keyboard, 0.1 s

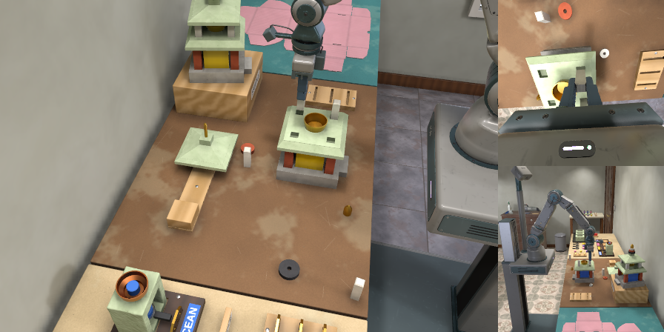R 130 676 905, 1 100 0, 22 0 98, 17. Base. Camera 873, 0 72 69, 100 0 0

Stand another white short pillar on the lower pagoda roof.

> f2 x8
